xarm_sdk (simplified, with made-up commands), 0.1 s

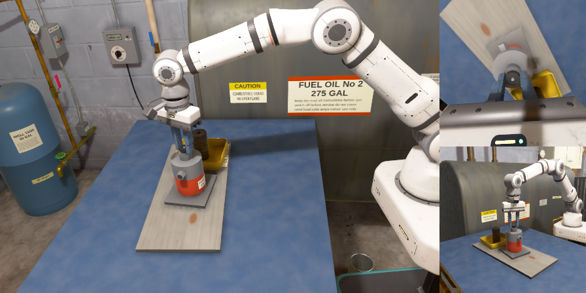R 706 -81 170, 0 0 -100, 80 -60 0, 26. Camera 592 709 679, 2 -84 -55, -99 4 -9
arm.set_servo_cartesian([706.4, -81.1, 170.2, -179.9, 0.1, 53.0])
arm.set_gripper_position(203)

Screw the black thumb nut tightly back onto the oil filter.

arm.set_servo_cartesian([706.6, -81.1, 169.9, -179.9, 0.1, 26.0])
arm.set_gripper_position(2)
